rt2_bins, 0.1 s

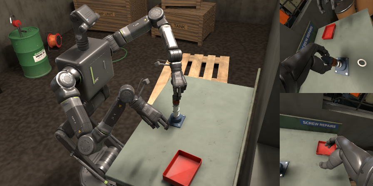R 500 -154 240, 14 38 -91, 94 -34 0, 65, tips 15 7 124, 23 87 126, 6 87 125, -10 40 66, -21 39 60. L 478 127 192, 0 0 -100, -55 84 0, 29, tips 16 -25 124, 25 -69 125, 6 -69 125, -10 -43 56, -22 -42 51. Base. Camera 870 -956 1072, -40 70 -59, 89 44 -8

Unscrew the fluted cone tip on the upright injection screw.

0 128 128 128 128 128 128 81 128 128 128 128 128 128 128 128 128 128 128 128 128 128 128 128 128 128 128 128 144 217 128 128 128 128 128 128 128 128 128 128 128 128 128 128 128 128 128 128
